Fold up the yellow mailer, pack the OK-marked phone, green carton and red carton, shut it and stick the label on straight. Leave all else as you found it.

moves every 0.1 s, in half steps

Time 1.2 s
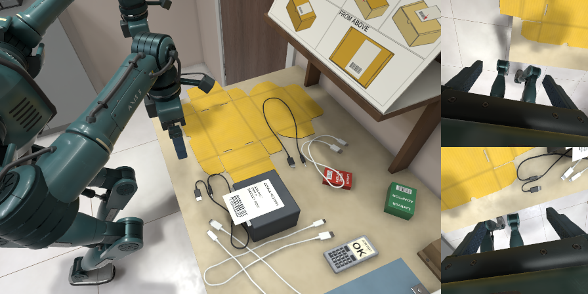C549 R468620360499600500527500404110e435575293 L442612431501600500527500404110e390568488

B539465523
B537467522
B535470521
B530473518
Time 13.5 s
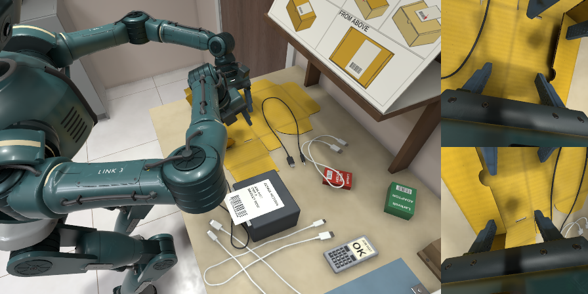C549 R500649391532594513587465535070e484588310 L501655413517590460407501462079e425605470

R451432478500500500500e491456478
R429440467495500510500e491458476 L500514500
R416462455491500521487e492474473 L502504499
R414490439489500528500e492490462 L494494496503500501500
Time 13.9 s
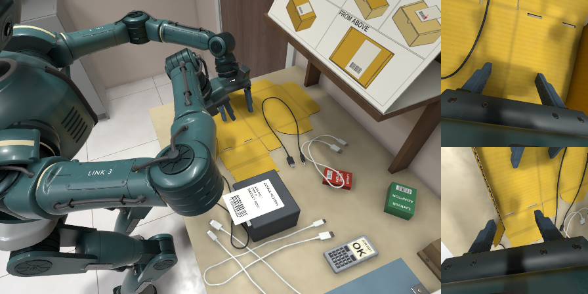C549 R486637384526596510589472536070e482580304 L502655413516590460407500463080e425604470

R417506425488500530478 L483484494
R419514413486500531500 L464484495
R429518412487500527492 L453494495
R448536428491500521500 L457502495
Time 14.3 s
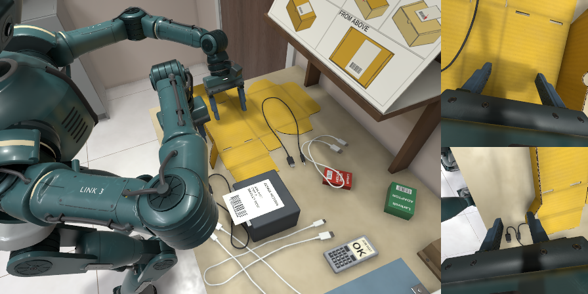C549 R470639367506600502592493537044e479582292 L495652412517591461407501462080e422603474

R466556445495500515500 L470502494
R483562468497500508500 L484502498
R495554487
R499532496
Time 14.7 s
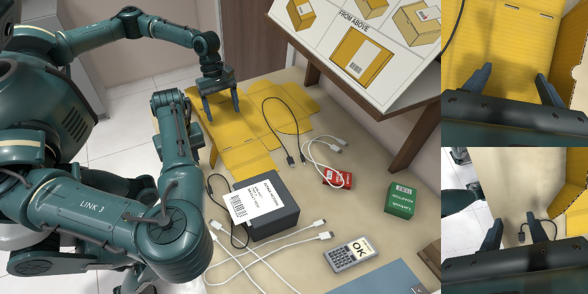C549 R465650360499600500593501538044e478589286 L491653412517591461407501462080e420603477

R499512498
hold
hold
R507500502500498500500 L490506495500498500500e494494507
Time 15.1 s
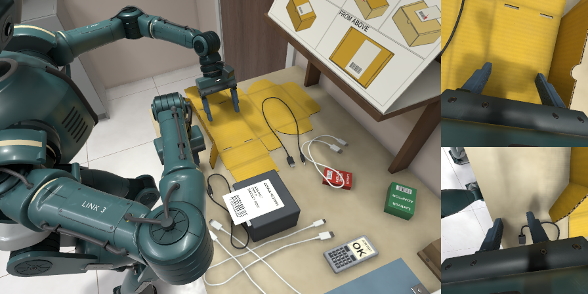C549 R465652359499600499593501537044e478590286 L491653412516591461407501462080e420603477

R513500501e499494498 L481514490500496500500
R516500502500498500500 L486520491500496500500
R519500505500498500500 L496524495
R540502515500498500500 L501518497
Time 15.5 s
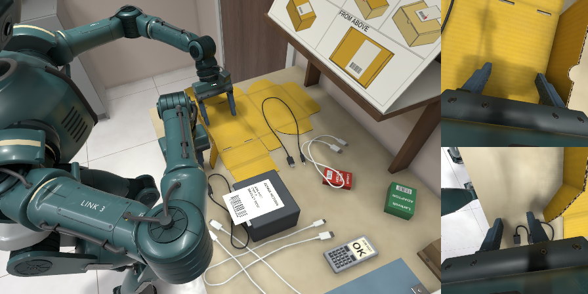C549 R468652360499600499592501539044e478589286 L488655410518590461408501460080e418603478

R561500526
R570502531
R566502532
R557502536
